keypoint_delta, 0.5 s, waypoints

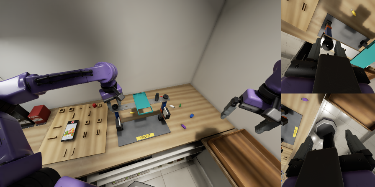R 363 326 197, 0 100 0, 84 0 -55, 94. L -139 423 350, 0 100 0, 84 0 54, 41. Base. Camera 683, 0 69 73, 100 0 0

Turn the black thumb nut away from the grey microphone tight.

R500500500 L500500500468500477533500524 B500500500
